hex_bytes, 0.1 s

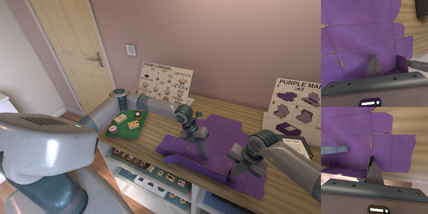R 238 720 395, -19 97 12, 74 22 -63, 0. L 153 739 517, 39 89 -25, 74 -46 -49, 0. Base. Camera 755, -6 62 78, 99 10 0

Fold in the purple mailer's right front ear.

7AF75283F7F67CA7ACFF0800800800800800800FFA800800800
